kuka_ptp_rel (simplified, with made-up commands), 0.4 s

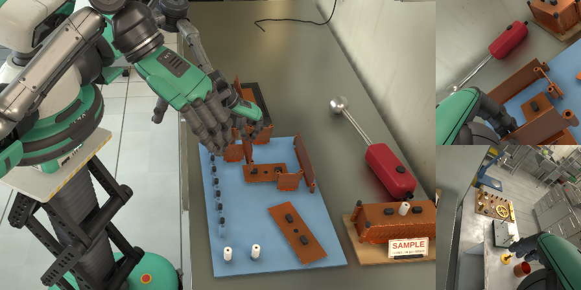R joints 123 34 -73 83 -96 103 -132, 480 -131 578, 0 0 -100, 100 0 0, 96, tips 15 -12 123, 21 106 124, 4 106 125, -13 107 122, -28 104 102. L joints 63 84 -78 130 39 -75 87, 414 342 154, 2 1 -100, -85 -53 -2, 0, tips 15 -39 124, 24 -52 125, 6 -53 125, -10 -42 56, -22 -41 52. Torso joints 386. Base. Camera 720 -552 990, -31 67 -68, 90 43 1

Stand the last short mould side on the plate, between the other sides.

R: PTP_REL {A1 0.04, A2 -0.06, A3 0.00, A4 -0.14, A5 0.00, A6 0.01, A7 -0.07}
L: PTP_REL {A1 -2.78, A2 22.38, A3 -2.96, A4 3.46, A5 2.20, A6 18.97, A7 -6.54}
